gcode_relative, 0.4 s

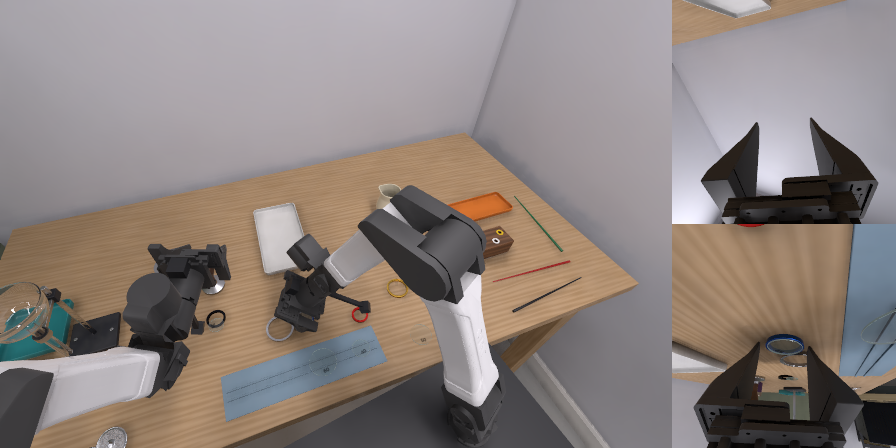R 408 -135 14, 29 47 -84, -85 53 0, 63. L 525 16 216, 91 -42 4, 42 91 3, 68. Camera 26 -35 747, 62 -30 -73, -43 -90 0

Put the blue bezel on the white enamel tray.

T1 G91 G1 X0.0 Y0.0 Z0.0 A0.0 B0.0 C0.0 S56.9
